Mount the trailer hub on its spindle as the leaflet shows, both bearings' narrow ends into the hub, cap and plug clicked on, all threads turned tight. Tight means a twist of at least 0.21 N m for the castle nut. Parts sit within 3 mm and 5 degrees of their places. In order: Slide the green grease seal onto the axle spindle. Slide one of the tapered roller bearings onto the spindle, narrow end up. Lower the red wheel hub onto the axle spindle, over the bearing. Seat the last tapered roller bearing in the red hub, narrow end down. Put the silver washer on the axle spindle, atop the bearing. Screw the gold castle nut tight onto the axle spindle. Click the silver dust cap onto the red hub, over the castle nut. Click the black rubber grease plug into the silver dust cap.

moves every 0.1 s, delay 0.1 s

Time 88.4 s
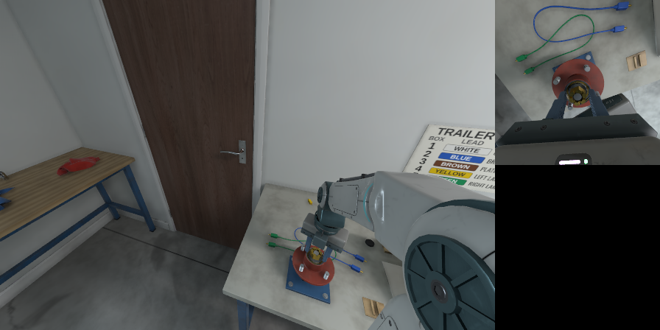C532 R555633331500600500587500451042e540527259

R501500500500440500500
R500500500500440500500
R500501500500441500500
R500500500501441500500
R500500500501440500500
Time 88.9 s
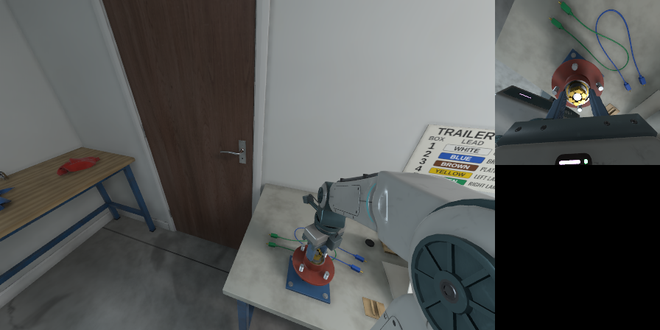C532 R555633331500600500584500554042e541527259

R500500500501440500500
R500500500500440499500
R500500500500441499500
R500500500500441500500
R500500500501440501500
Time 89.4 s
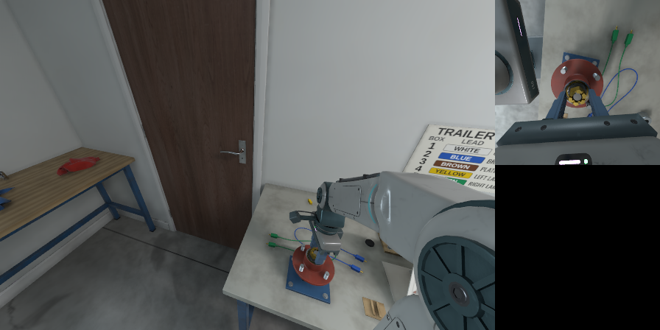C532 R555633331500600500491500600042e542527258

R501500500501444500500
R500500500500465500500
R500500500500487500460
R500500500500498500460
R500500500500500500471
